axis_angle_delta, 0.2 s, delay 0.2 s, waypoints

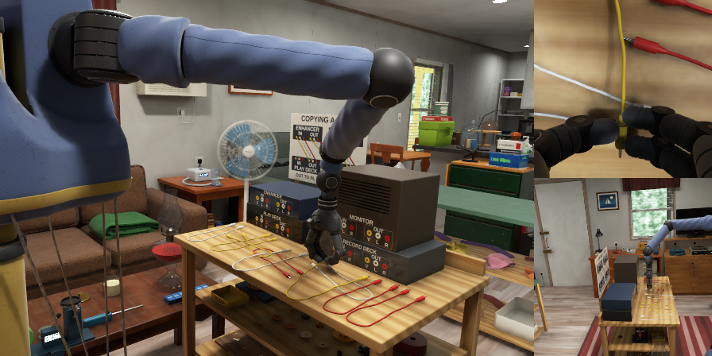R 690 -413 828, 0 0 -100, 22 97 0, 3, tips 0 -15 159, 15 8 160, -15 12 160. Base. Camera -413 -1041 1319, 77 61 -18, 62 -78 3

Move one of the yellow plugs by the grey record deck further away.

position: -0.1 4.8 0.3; rotation: 0.01 0.00 1.00 17.0; gripper: 0.0; thumb: 0.0 0.7 -0.4; index: 0.0 -0.7 -0.4; middle: 0.0 -0.5 -0.3
base: 0.0 0.0 0.0
